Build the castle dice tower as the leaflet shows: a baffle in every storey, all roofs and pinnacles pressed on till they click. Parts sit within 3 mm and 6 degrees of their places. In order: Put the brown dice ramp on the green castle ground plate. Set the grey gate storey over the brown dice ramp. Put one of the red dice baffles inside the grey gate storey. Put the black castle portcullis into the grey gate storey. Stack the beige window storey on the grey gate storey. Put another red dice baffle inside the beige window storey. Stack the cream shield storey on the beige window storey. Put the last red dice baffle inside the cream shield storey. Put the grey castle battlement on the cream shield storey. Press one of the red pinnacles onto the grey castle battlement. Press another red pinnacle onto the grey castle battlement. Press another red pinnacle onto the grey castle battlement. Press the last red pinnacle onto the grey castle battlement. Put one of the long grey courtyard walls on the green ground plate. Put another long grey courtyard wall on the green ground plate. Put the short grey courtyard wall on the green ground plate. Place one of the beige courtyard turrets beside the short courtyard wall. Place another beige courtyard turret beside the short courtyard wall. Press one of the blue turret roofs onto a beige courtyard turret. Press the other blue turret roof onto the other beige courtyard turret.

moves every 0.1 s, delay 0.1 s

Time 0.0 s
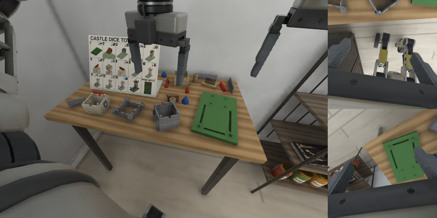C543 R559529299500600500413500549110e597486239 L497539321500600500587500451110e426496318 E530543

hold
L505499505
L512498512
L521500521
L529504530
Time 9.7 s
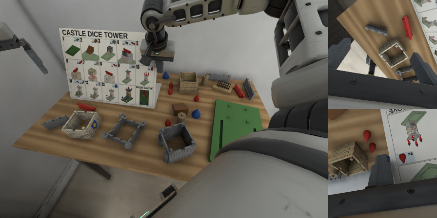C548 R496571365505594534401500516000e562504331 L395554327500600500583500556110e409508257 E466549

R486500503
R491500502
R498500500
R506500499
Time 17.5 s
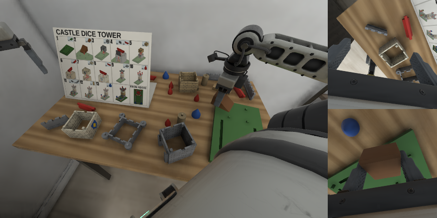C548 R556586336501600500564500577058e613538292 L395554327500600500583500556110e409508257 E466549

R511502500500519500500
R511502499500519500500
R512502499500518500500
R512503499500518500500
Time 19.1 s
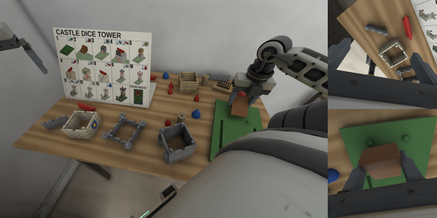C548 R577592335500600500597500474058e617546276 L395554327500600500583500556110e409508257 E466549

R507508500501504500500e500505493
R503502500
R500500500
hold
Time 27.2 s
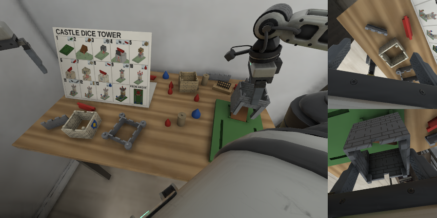C548 R579574331526596491533500594088e616520285 L395553327500600500583500556110e409508257 E466549

hold
hold
R500496500
R500493500e500495499
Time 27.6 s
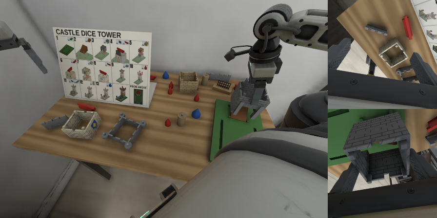C548 R579574331526596491533500594088e616520285 L395553327500600500583500556110e409508257 E466549

R499495500e499493500
Re499496501
hold
hold
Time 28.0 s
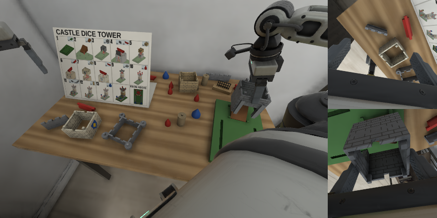C548 R579572331526596491533500594088e616519285 L395554327500600500583500556110e409508257 E466549

hold
R500501500499500499500
R500504499
R500510499
R500515500
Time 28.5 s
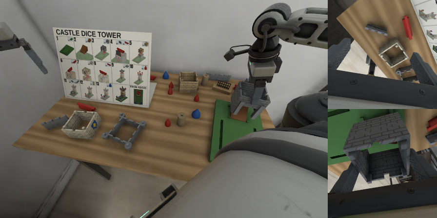C548 R579574331527596490533501594088e615519286 L395554327500600500583500556110e409508257 E466549

R500518500
R500518500
R499514500
R499509500
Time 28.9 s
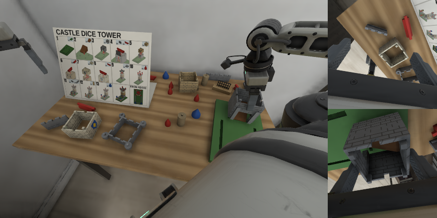C548 R579581331527596490534501594088e615518286 L395554327500600500583500556110e409508257 E466549

R500507500
R500506499
R500504499
hold
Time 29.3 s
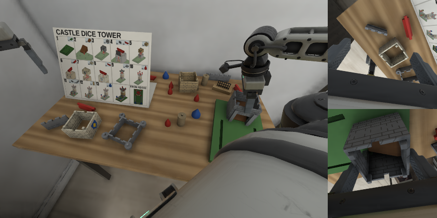C548 R579584331527596490533500594088e615518287 L395554327500600500583500556110e409508257 E466549

hold
R500501500500500500516
hold
R500501500
hold
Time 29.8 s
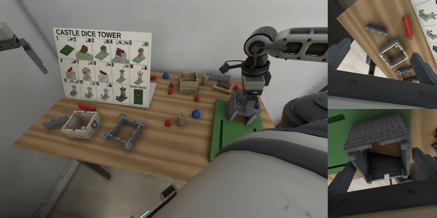C548 R579585331527596490533500594104e615518287 L395554327500600500583500556110e409508257 E466549

R499493500
R499481500
R494468500500500501500
R486458501501500503500
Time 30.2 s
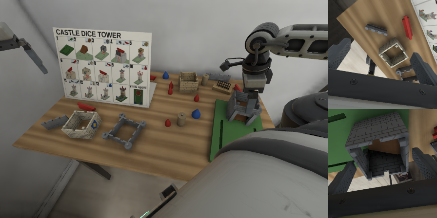C548 R579581331527596490533500594104e615518286 L395554327500600500583500556110e409508257 E466549

R482454510502499505460e496497510
R483455522502499508460
R484464535503499510460
R483476546504499511466
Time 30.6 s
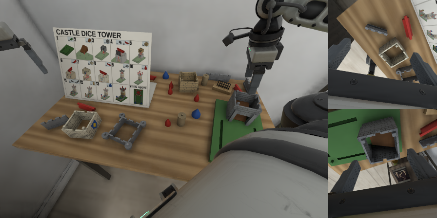C548 R572562335520598493533500595071e614518290 L395554327500600500583500556110e409508257 E466549

R479488551504499511500
R474498552503499511500
R470505551504499511500
R466509548504499511500
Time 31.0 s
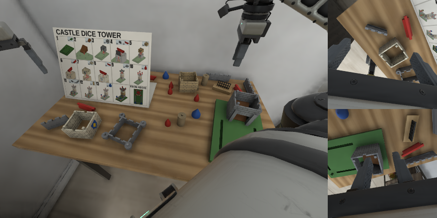C548 R563555356503600498531501595037e606526306 L395553327500600500583500556110e409508257 E466549

R462511545504499511500
R459514542504499511500
R457516540505499511500e471512524
R456516537505499511500
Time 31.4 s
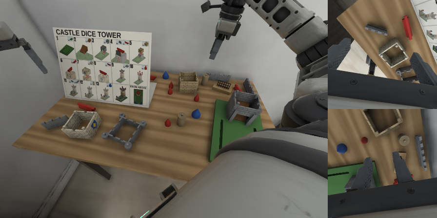C548 R547559375486599503529501596037e593534320 L395554327500600500583500556110e409508257 E466549

R455517534504499511500
R453519532504500511500
R451519530504500511500
R450520527505499511500
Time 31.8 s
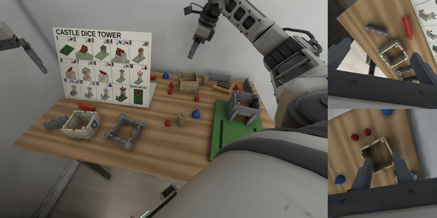C548 R528566390470595508528501596037e580539328 L395553327500600500583500556110e409508257 E466549

R450521524505499511500
R450523522504499511500
R450524519503500510500
R450526515503500507500
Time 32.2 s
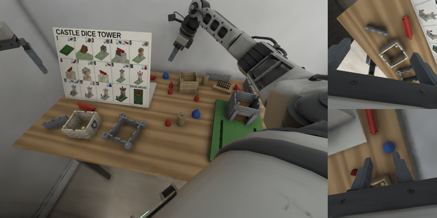C548 R507575400455588512526501596037e566544333 L395553327500600500583500556110e409508257 E466549

R451529510502500504500
R454532504
R462532498
R473529494
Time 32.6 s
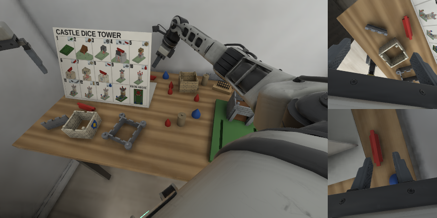C548 R486587405448585513526501596037e550548335 L395553327500600500583500556110e409508257 E466549

R484520493
R494509496
R499502499
hold
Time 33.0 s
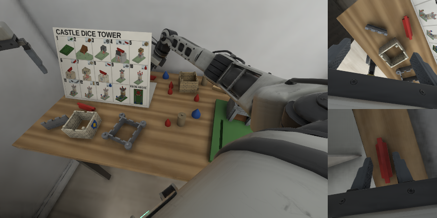C548 R478596402449585514526500596037e545552334 L395553327500600500583500556110e409508257 E466549

hold
R501508500
R502516499
R501519499
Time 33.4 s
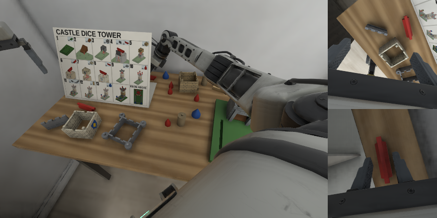C548 R478598402449585514527500596037e545552334 L395553327500600500583500556110e409508257 E466549

R500517500
R500511500
hold
hold
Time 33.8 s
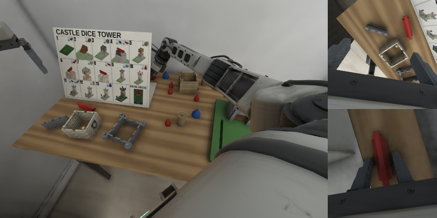C548 R478604402449585514527500596037e544555333 L395553327500600500583500556110e409508257 E466549

R500500500500500499463
hold
hold
hold
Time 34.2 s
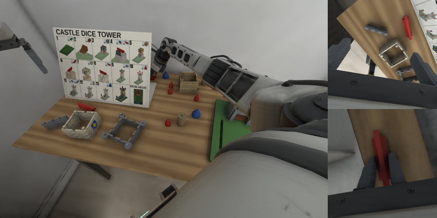C548 R478604402449585514527500596023e544555333 L395553327500600500583500556110e409508257 E466549

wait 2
R500498500
R502487500
R506475500
R518468500
R532466498
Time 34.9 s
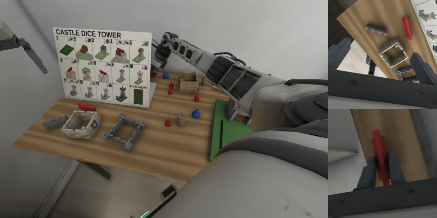C548 R480597402449585514526500596023e547553334 L395553327500600500583500556110e409508257 E466549

R543469496500501501500
R548475493
R551481489
R551484486499501500500
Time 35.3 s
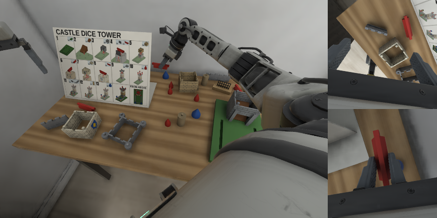C548 R499584400449585515528499596023e564550332 L395553327500600500583500556110e409508257 E466549

R551486483
R550488481
R550490478500500500500
R549491476500501500500
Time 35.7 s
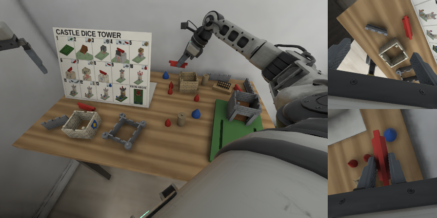C548 R521579392449585516529500596023e584546324 L395553327500600500583500556110e409508257 E466549

R548491473
R546492470
R544493468499501501500
R543494466
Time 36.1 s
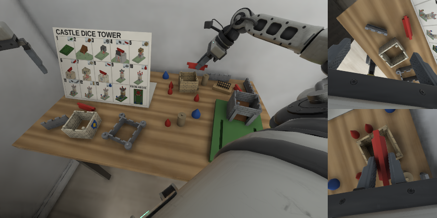C548 R542575380450585516530499595023e603531310 L395553327500600500583500556110e409508257 E466549

R541494463500501500500
R540495461
R538496459500501500500
R535498457
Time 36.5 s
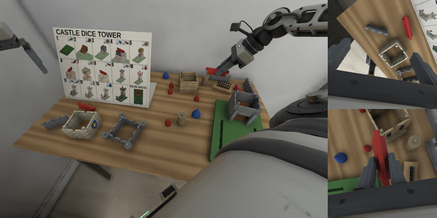C548 R559573364450585517532499595023e611507292 L395554327500600500583500556110e409508257 E466549

R532499455
R530500454499500500500
R527502453499501500500
R522505454
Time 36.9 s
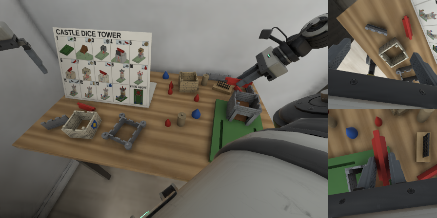C548 R573572344450584518533499594023e613499271 L395553327500600500583500556110e409508257 E466549

R514511466
R507516481
R503512492
hold
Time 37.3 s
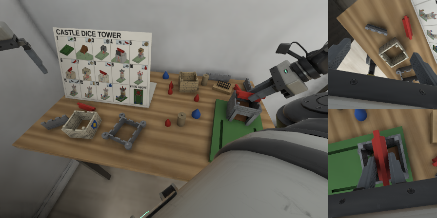C548 R578577331450584518534500594023e613498257 L395554327500600500583500556110e409508257 E466549

hold
hold
hold
Re503508497
Re507517493
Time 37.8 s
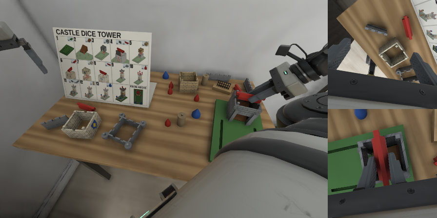C548 R578577331450585518533500594023e613498257 L395553327500600500583500556110e409508257 E466549

Re508522491
Re508525491
Re507527492
Re506527493
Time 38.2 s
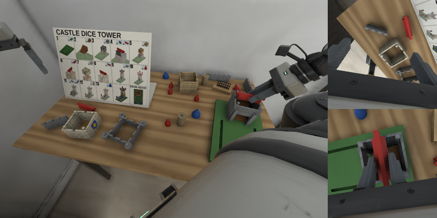C548 R578578331450585518533500594023e616507254 L395554327500600500583500556110e409508257 E466549

Re505528494
Re504528496
Re503529497
Re502525497
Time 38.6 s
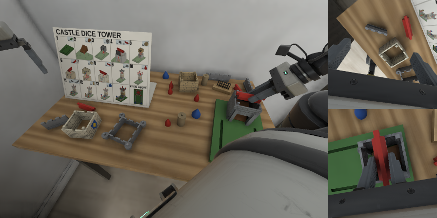C548 R578577331450585518533500594023e618519251 L395553327500600500583500556110e409508257 E466549

hold
hold
hold
R501502501
R501504501501500500500
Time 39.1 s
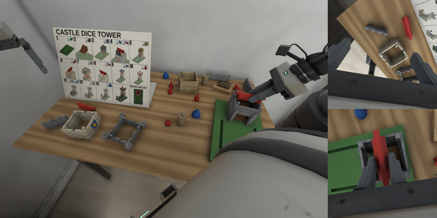C548 R578577331450585518533500594023e619525250 L395553327500600500583500556110e409508257 E466549

R501507500
R500509500
R500508500
R500506500
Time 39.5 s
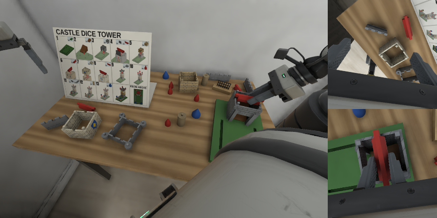C548 R579580331450585518533499594023e619526251 L395553327500600500583500556110e409508257 E466549

hold
R500503499
R499503498
hold
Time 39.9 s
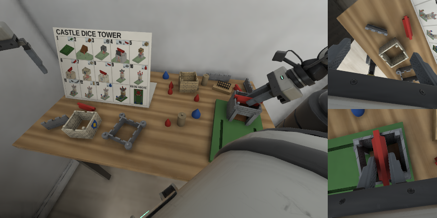C548 R579581331450585519533499594023e619526251 L395553327500600500583500556110e409508257 E466549

R500505499
R500505501
R500505501
R500505501
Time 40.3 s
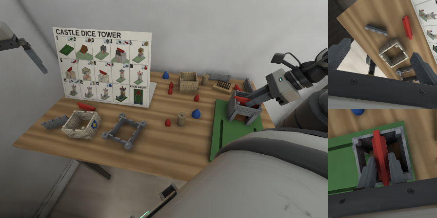C548 R579583331450585518533499594023e619526251 L395553327500600500583500556110e409508257 E466549

R500503500
hold
hold
R500502500500500500510
hold
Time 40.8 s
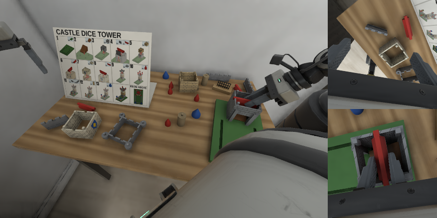C548 R579584331450585519533499594023e619526251 L395553327500600500583500556110e409508257 E466549

R500502500
R500500500
R500493500
R500481500
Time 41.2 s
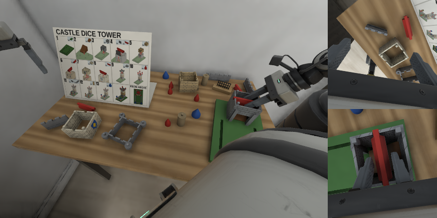C548 R579584331450585518533499594033e619526251 L395553327500600500583500556110e409508257 E466549

R500476504499497499500e501497505
R499479512499491496500
R497485518499486494500
R497490519498484494500
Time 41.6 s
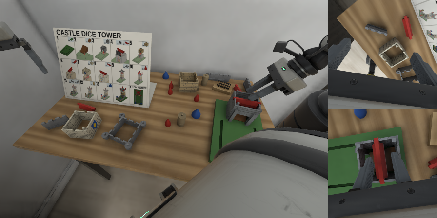C548 R578575335452587514525499597033e619525255 L395554327500600500583500556110e409508257 E466549

R498493520498483493540
R498494521500482493540
R498495521500482493540
R498496521500483493511
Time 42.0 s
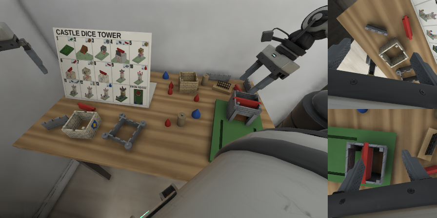C548 R577572343459591500499499600077e619523272 L395554327500600500583500556110e409508257 E466549

R498497521501483493500
R499497522502483492500
R499498522502482492500
R498500523502482493500
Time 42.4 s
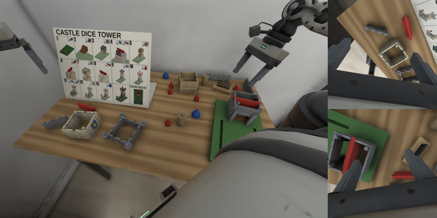C548 R577571353471595492473499596079e616524287 L395554327500600500583500556110e409508257 E466549

R498502523503483493500
R499503523504483493500
R499506523504483494500
R499509522504483494500
